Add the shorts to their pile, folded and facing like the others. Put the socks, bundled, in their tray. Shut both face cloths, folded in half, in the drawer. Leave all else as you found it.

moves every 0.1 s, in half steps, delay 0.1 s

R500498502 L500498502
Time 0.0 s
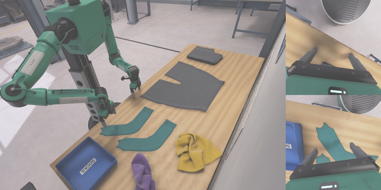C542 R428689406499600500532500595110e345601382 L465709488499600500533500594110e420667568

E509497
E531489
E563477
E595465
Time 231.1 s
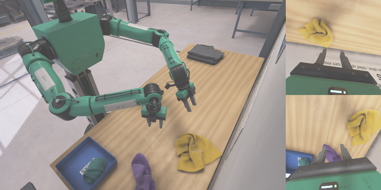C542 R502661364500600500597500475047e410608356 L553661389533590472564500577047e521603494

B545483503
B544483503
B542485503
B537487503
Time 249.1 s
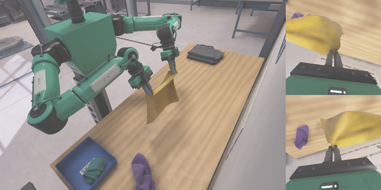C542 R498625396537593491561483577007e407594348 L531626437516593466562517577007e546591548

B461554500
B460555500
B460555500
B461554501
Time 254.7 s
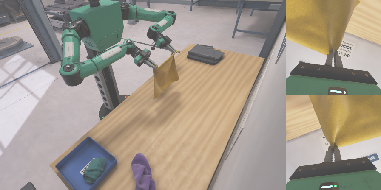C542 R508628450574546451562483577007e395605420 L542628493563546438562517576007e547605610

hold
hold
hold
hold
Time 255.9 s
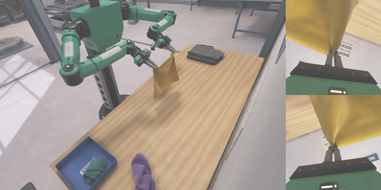C542 R508628450574546451562483577007e395605420 L542628493563546438562517576007e547605610

hold
hold
hold
hold
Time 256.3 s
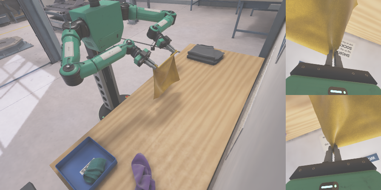C542 R508628450574546451562483577007e395605420 L542628493563546438562517576007e547605610

R491516505 L493518507
R485536510 L487538512
R481546514e493522504 L482546516e495524507
R478546517e493522504 L479546519e494522508
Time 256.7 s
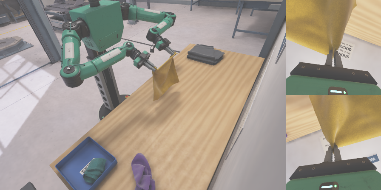C542 R506634452574546451562483577007e393608420 L540635494563546438562517576007e547609611

R472548522e488528505 L473548524e492528509
R464550529e485532508 L466550528e491532511
R458554531e484534509 L460554533e488536513
R455554534e484536509 L457554536e486536515
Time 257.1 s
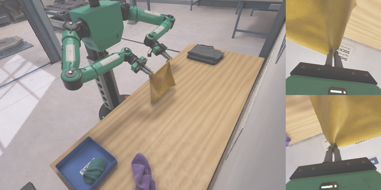C542 R497647459574546451562483577007e390615422 L531648501563546438562517576007e544615614

R454556535e485536510 L455556537e486536515
R455554537e484536512 L457556536e485536513
R455552537e485536513 L455552537e485536513
R455552537e485536513 L455550537e482536513
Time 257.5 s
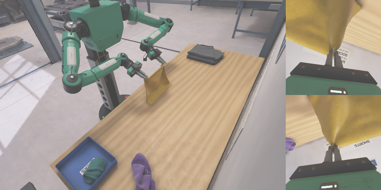C542 R487659467574546451562482577007e386623424 L522660509563546438562517576007e541623618

R454546535e485534513 L455546537e482534513
R452540537e485532513 L454542538e484532512
R452538537e486532515 L454540538e484530512
R454536538e486530515 L454536538e481530512
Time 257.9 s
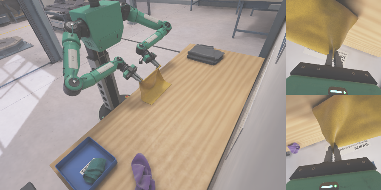C542 R479668474574546451562483577007e383631427 L513669516563546438562517576007e537631621

R454536538e486530518 L454536538e481530512
R452536537e486530518 L454536538e480530510
R452536537e486532518 L454536538e480530510
R457532536e487530519 L457534536e480528510
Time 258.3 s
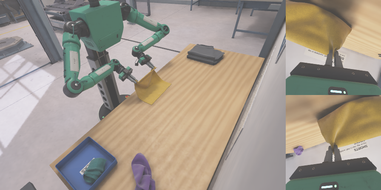C542 R467677483574546451562482577007e379638431 L501678526563546438562517576007e533638623

R472520522e492518512 L473520521
Re498504504
L499500501
hold
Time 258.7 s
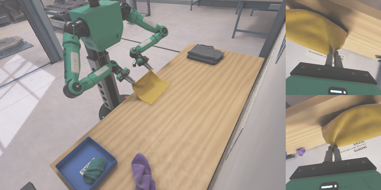C542 R465679485574546451562483577007e378640433 L499679527563546438562517576007e531640624

hold
hold
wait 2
R512502492505498506500 L512502492505500506500
R525504483512498513500 L524504484510502515500
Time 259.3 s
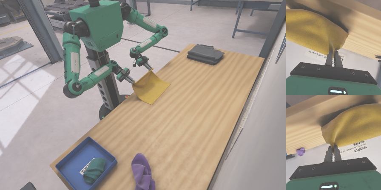C542 R466679484573549452562482577007e378639432 L500680527562548439562517577007e532639624

R531504478513496518500 L529504482513504518500
R530504479514496519500e514466480 L528504483515504516500
R528506480515496516500e515466481 L526506485516504518500
R528508480515496516500 L524506484514504519500e522464494
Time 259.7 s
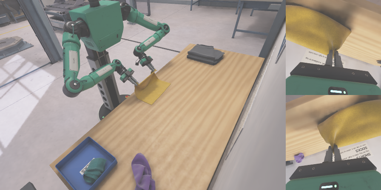C542 R473681480567563460562482577007e381632428 L507681522553563443562517577007e536633624

R525512480514496519500 L524512484514504519500e520466493
R525516480514496519500 L524516484516504518500e517472493
R527520482516494518500 L524520484516504518500e515474490
R525522483516494518500 L524522484514504519500
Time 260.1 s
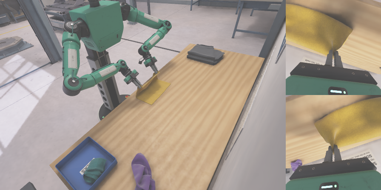C542 R480685475558576470562482577007e384627425 L512685519542576450562517577007e539626622

R524522484514496519500 L522522486514504519500
R524522484514496519500 L521522487516506518500
R524522482516496521500 L522522486516506518500
R522522483516496518500 L521524487514504519500
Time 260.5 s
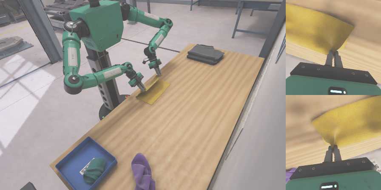C542 R485690471547586482562483576007e388623424 L517691515528586458562517576007e542622619

R522524486515496516500 L518524487513502518500
R519524486513496515500 L518524487512504516500
R519526486512496513500 L518524487513504515500
R518528487510496515500 L516526488513504515500e505490472
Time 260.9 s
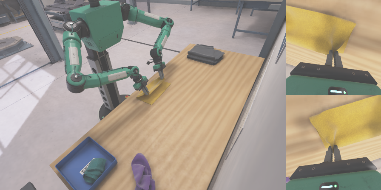C542 R490696467537593492562482576007e393622425 L522697512515593466562517577007e543620615

R518526487510496515500 L516528488512504513500e503492470
R518526487510496515500 L518526490510502515500
R518526487513496515500 L516528491512502516500
R516524488512498513500 L515524490512504513500
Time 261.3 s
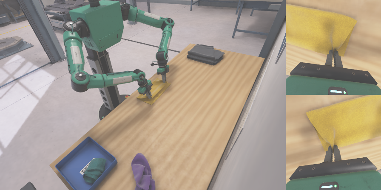C542 R495703464525597502562482577007e399622427 L526703509503597475562518577007e543620609

R509514492507498507500e524498506 L509514495
L500502500501500501500
hold
hold
